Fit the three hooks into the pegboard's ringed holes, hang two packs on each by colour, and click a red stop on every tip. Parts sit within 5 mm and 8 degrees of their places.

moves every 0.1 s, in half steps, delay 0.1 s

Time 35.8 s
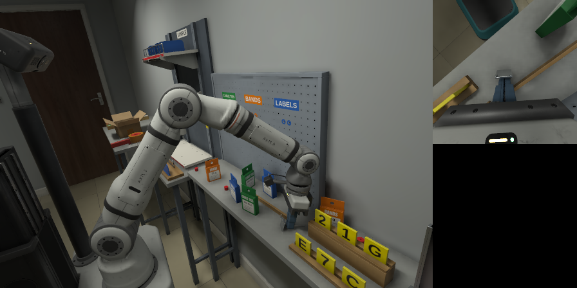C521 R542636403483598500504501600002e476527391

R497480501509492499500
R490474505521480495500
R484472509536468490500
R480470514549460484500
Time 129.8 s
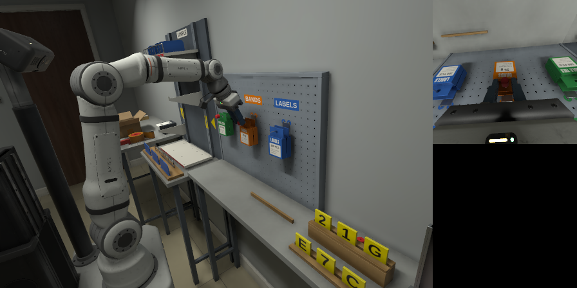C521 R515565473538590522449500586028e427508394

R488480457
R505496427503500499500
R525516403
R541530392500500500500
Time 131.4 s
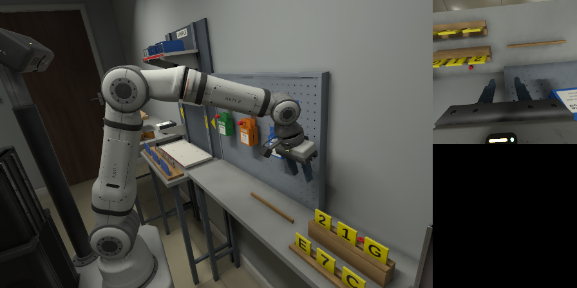C521 R558597403525596515449499586042e457516386

R578572426491500512500
R577576428491500512500
R569572433493500512500
R558564445494502511500
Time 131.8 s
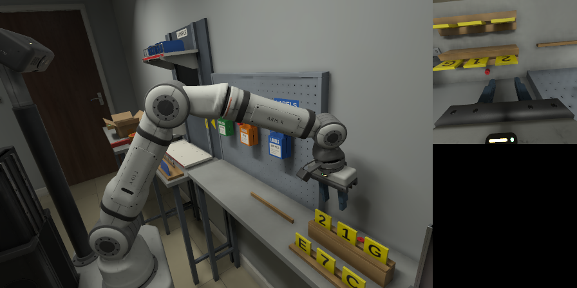C521 R573611389517598510448500586042e474526383

R542550460495502507500
R524536475497500503500
R510520489497500501500
R503508497
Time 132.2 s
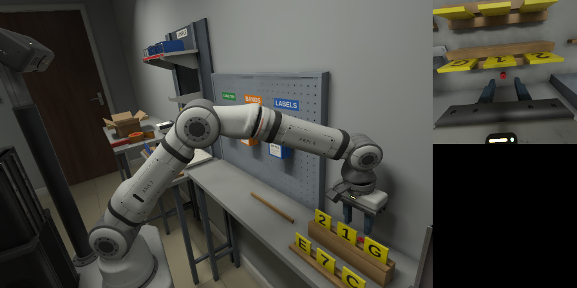C521 R582622380510599507449499586042e487537379

hold
R500500500
hold
R502506501500500500486
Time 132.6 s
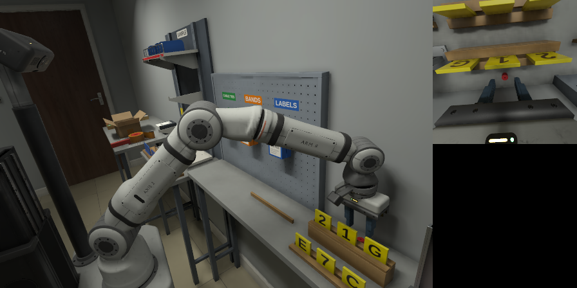C521 R583623380510599506449500586042e488538379

R504520501
R505534504
R507544505
R507542505
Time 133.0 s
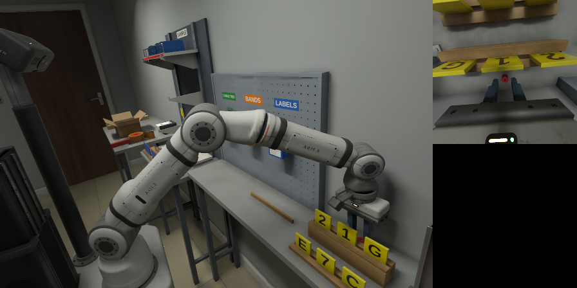C521 R584629380510599506449500586028e490540379

R505534504
R504520501498498499500
R502512501
R502508501500500500472
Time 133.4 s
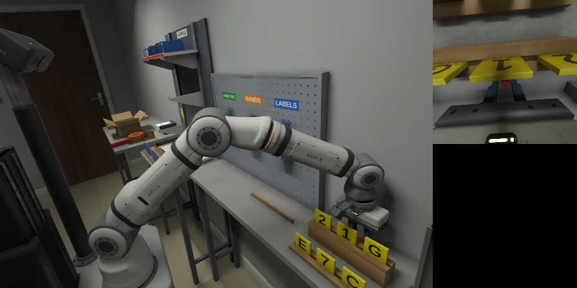C521 R585635381510599506448500586028e492542380

hold
hold
hold
hold
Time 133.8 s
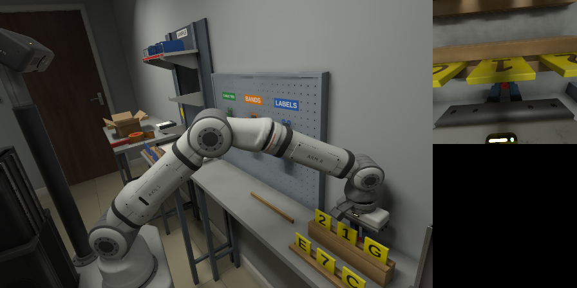C521 R585635381510599506449500586017e493543380

hold
R500492500
R500478500
R494450500496494499500
R485418501491486495500
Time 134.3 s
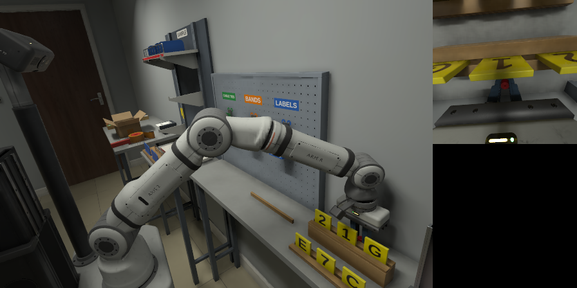C521 R585634381510599506449500586017e492542380

R467398503484472492500
R445394504472458488500
R427412508462446486500
R412438513454440486500
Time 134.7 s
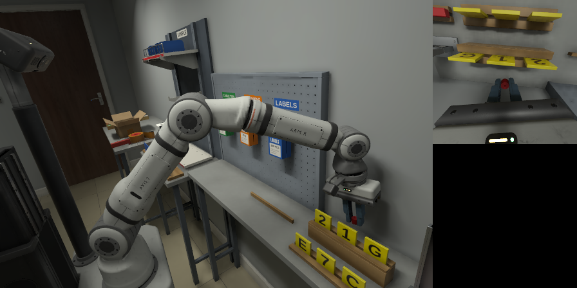C521 R578615381516599497434513574017e480530382

R407474517448442490500
R403504522444446497500
R406530525438452505500
R413546528436460511500
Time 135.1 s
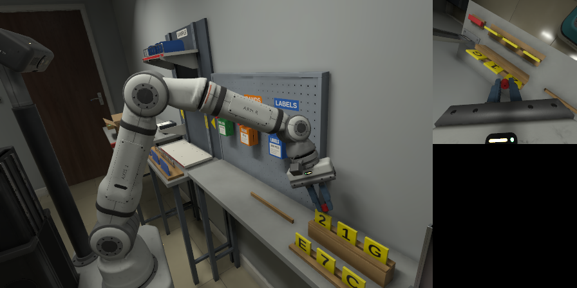C521 R559607385531591471413539530017e457516389

R421556529434468517500
R428560529432474522500
R437560528433480527500
R443556528434486529500
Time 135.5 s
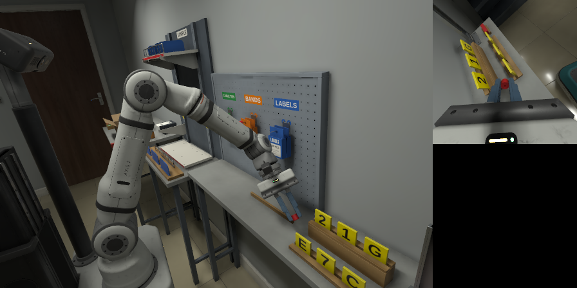C521 R542618391533573440406533489017e456517399

R454548526443490528500
R467538520458496523500
R479528511472500518500
R489520507483500511500
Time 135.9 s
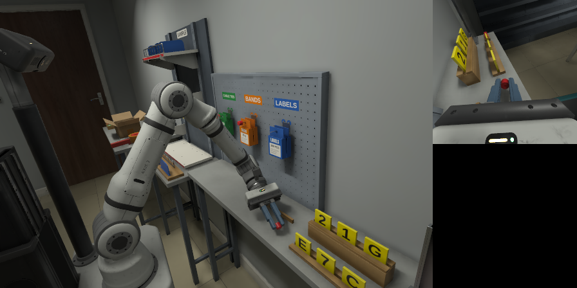C521 R532629396527548417404507473017e467527414

R494516504492500505500
R498512499
R498508499500500500510
R500504500500500500500
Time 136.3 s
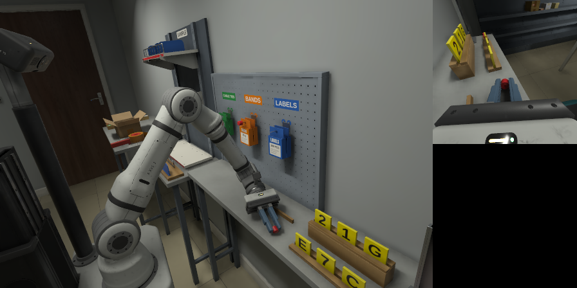C521 R530633397525542413404500473017e471532419

hold
hold
hold
hold
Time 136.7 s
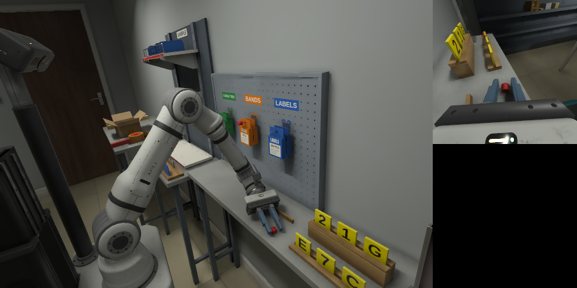C521 R530633397525542413404500473027e472532419

R500498500504500501500
R500498500512500502500
R497498501529500508500
R497498501548500513500
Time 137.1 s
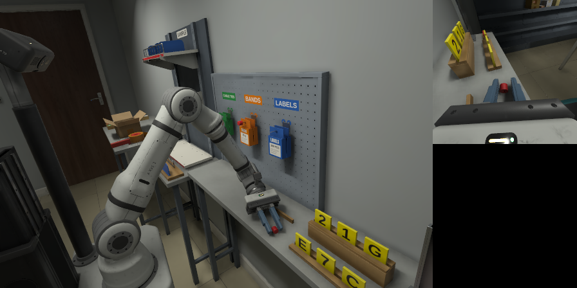C521 R530633397524548416404500473027e469529416

R497496503564502517500
R498498506573502520500
R499498508579500522500
R499498508582500521500
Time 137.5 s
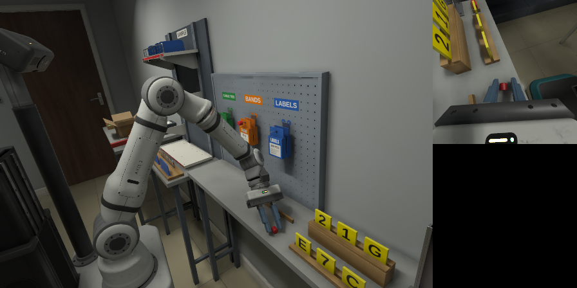C521 R530633398516579441404499473027e461521404

R499500508580500520500
R499502508578500520500
R499502508576502519500
R498504510576502519500
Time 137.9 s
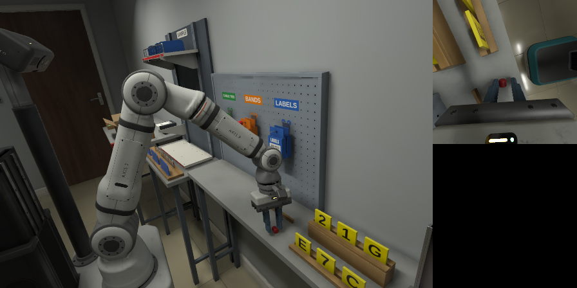C521 R529633399501600494404499472027e457516390

R498504510566500518500
R501502509551498512500
R498502506535500509500
R499504504521500506500
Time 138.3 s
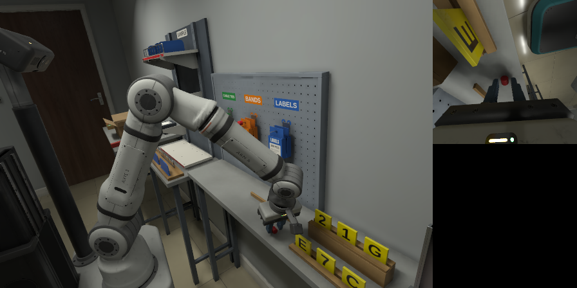C521 R529634400489591539404500473027e465520380

R499508502509500503500
R499510502
R498508499
hold
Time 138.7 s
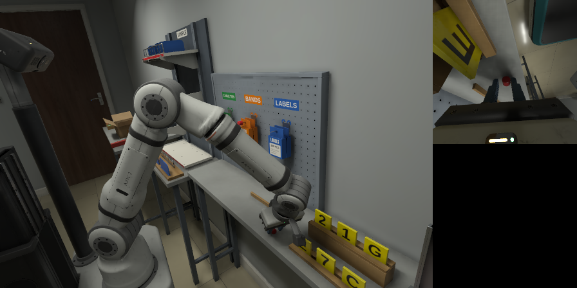C521 R529635401487587548404500473027e468522378

hold
R500500500
hold
R500500500500500500474
hold
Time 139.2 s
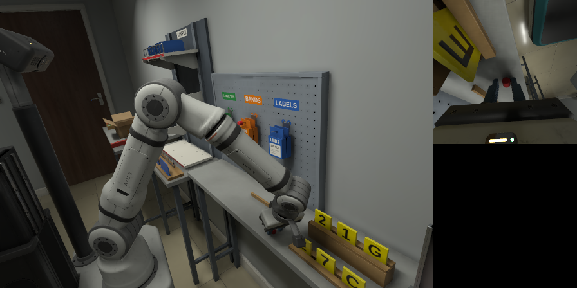C521 R529636401487587548404500473027e468522378

hold
hold
hold
hold
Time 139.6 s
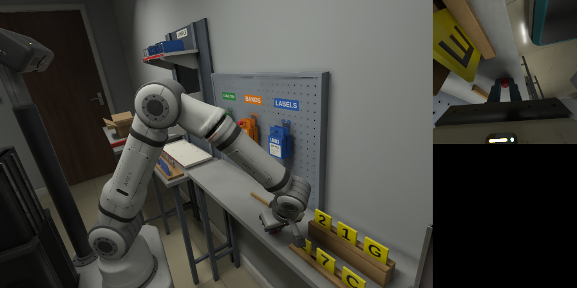C521 R529636401487587548404500473017e468522378

R500492500
R500478500
R500456506497508501500
R500432517492522504500
R500410530488540504500
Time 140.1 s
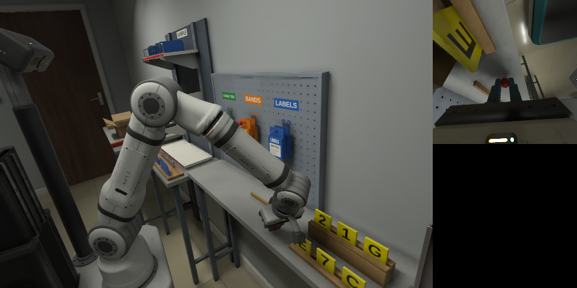C521 R529631401487587547403500475017e465520379

R500396542485554505500
R499390549486562503500
R502390552487568502500
R504390555491570501500
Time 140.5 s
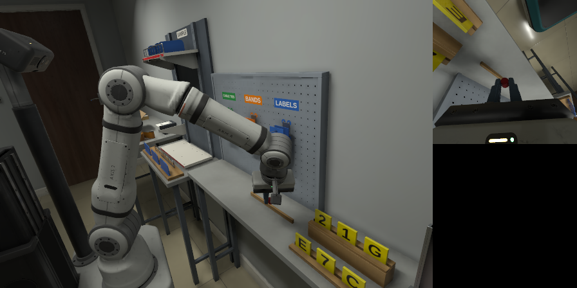C521 R529610409501591541401496511017e447512383

R504390555494570500500
R505390557499568497500
R507388558503568492500
R511396557503562491500
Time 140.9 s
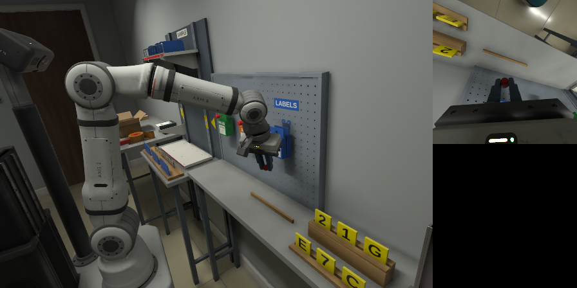C521 R529587421520593531418499558017e430508386

R515412552505552491500
R521438542506536494500
R521464529504520495500
R517484517503510499500
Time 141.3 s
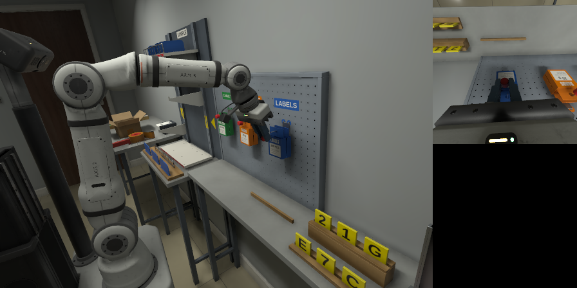C521 R532568432536590523445501584017e424508386

hold
hold
hold
hold
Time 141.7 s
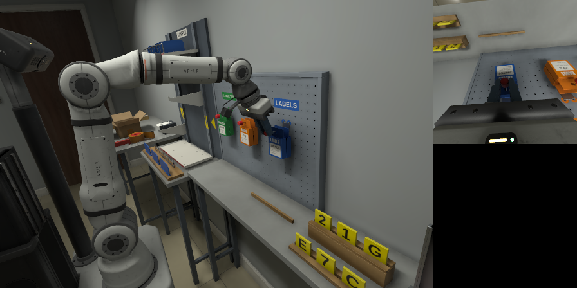C521 R534566434538590523449500586017e426508387

R501502503
R503502503498500499500
R507502505
R507500505
R507500505
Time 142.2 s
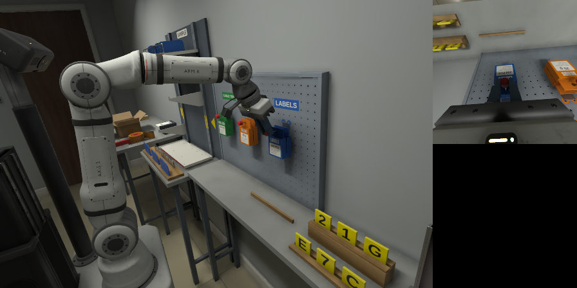C521 R535566434538590522449501586017e427508387

R507500505
R509500503
R509500505
R509500505
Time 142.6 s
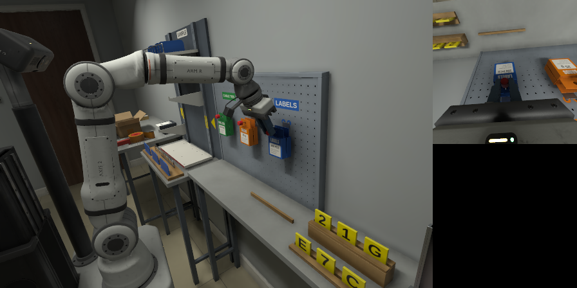C521 R537566435538590522449501586017e428508388

R509500505
R509502503
R509502505
R511502506
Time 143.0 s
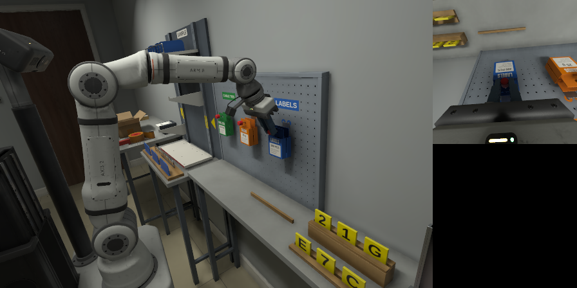C521 R538566436538590522449501586017e430508389

R514504507
R502502501
hold
hold
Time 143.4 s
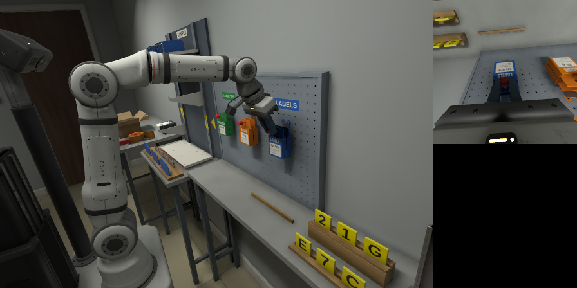C521 R538566436537590521449501586017e430508389

R504502501
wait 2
R500502500
R498502499
hold
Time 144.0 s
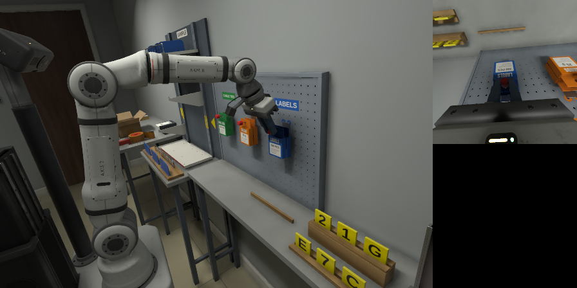C521 R538566436538590522449501586017e430508388

hold
hold
R498502499500500500512
hold
hold
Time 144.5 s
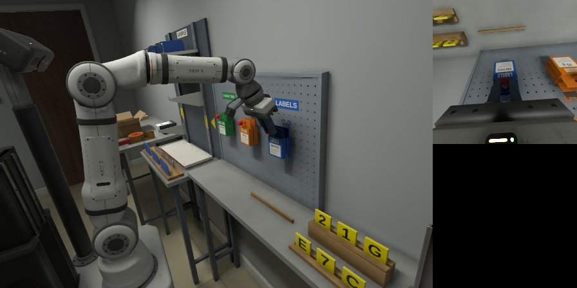C521 R538566436539589522449501586017e429508388

hold
hold
hold
R495492496
R486482491
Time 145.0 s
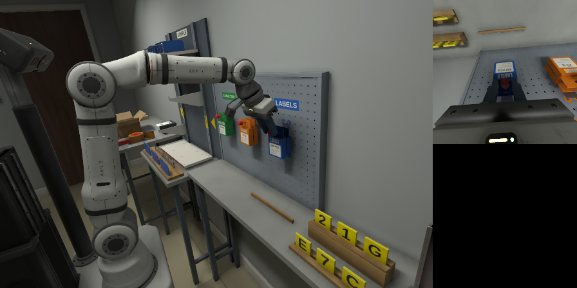C521 R537566436538590522449501586029e429508388

R476474485500500500540
R464474481500500500540
R451474472500500500540
R431472460500500500540
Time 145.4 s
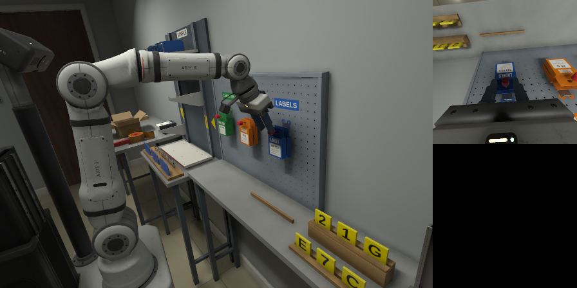C521 R533562433538590522449501586039e424508386

R431474460500500500532
R449482471
R473492486499500502500
hold
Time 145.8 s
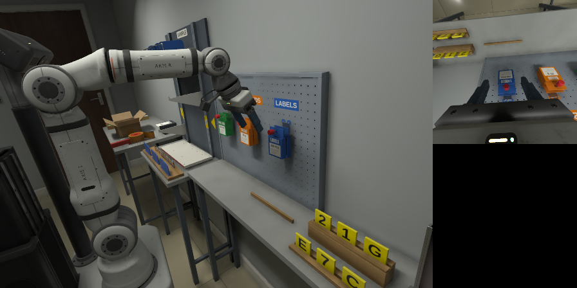C521 R520557426539589522449501586075e410507381

hold
hold
R500500500
hold
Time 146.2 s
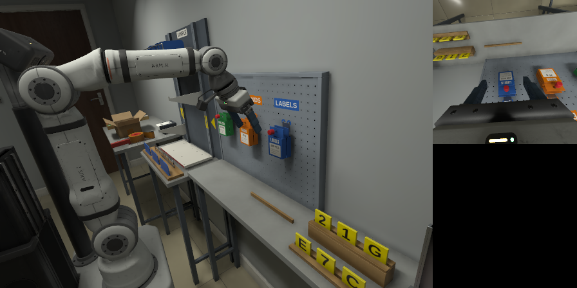C521 R519557425538590522449501586080e409507381

hold
hold
hold
hold
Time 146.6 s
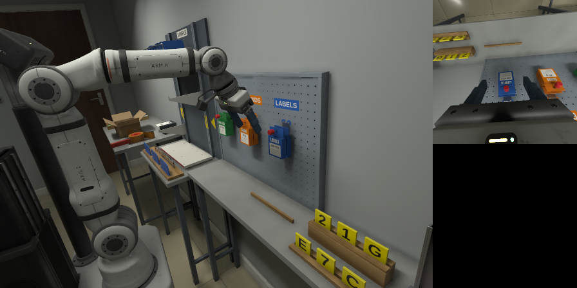C521 R519557425538590522449501586080e409507381

hold
hold
hold
hold
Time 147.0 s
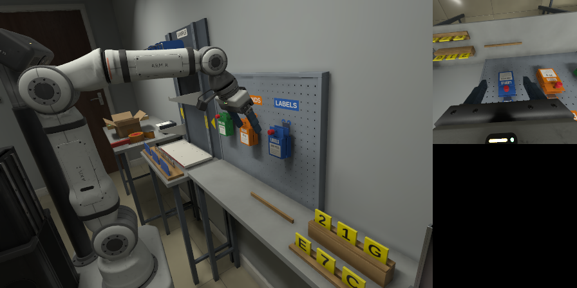C521 R519557425538590522449501586080e409507381

done
